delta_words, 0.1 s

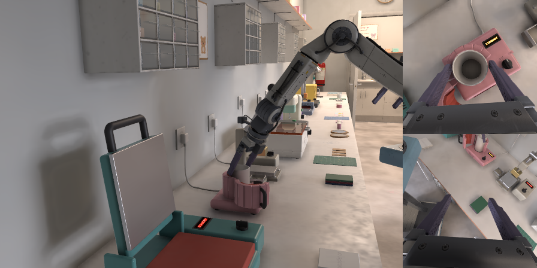R 698 168 1399, -69 68 -26, -42 -9 90, 80. L 123 365 1226, -35 87 36, 72 1 69, 80. Camera 501, 0 19 98, 100 2 0

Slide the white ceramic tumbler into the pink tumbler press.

R right 0 L right 4 up 15 near 4 tipaway 0
